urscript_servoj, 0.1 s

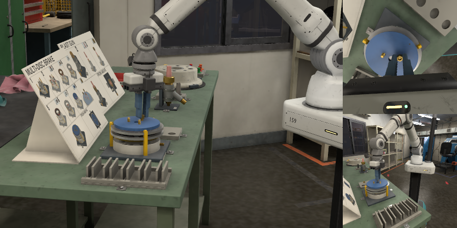R joints 21 41 90 0 47 -109, 625 -216 113, 3 -1 -100, -100 3 -3, 12. Torso joints 585. Base. Camera 1468 1197 545, -54 -80 -25, -83 55 2
servoj([0.3654, 0.7219, 1.5639, -0.0010, 0.8215, -1.9075])
rq_move(227)
set_torso([0.585])
set_base([0.000, 0.000, 0.0000])

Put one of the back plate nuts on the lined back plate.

servoj([0.3649, 0.7289, 1.5624, -0.0020, 0.8159, -1.9062])
rq_move(255)
set_base([0.000, 0.000, 0.0002])
